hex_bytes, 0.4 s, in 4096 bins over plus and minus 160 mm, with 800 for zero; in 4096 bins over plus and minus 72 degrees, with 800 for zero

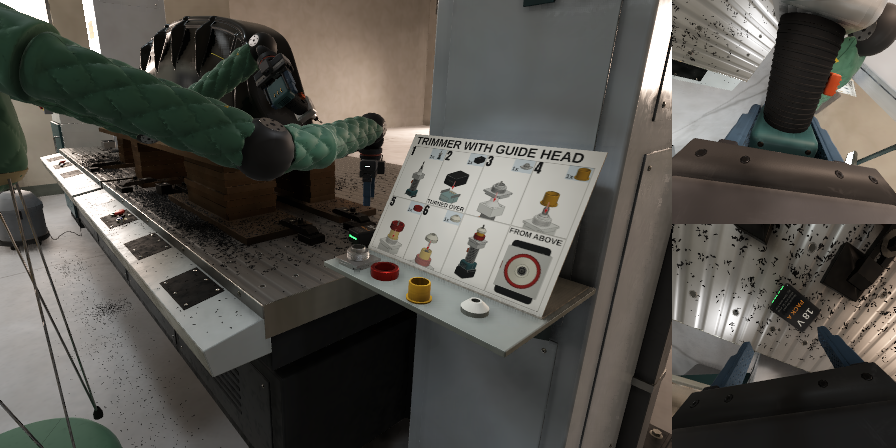R 101 306 1237, 0 100 2, 20 -2 98, 90. L -150 12 1246, 36 68 -63, 79 -59 -19, 64. Base. Camera 461, 0 30 95, 100 0 0

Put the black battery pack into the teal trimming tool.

83A8929008127FC63B2E9800800800800800800826800800800
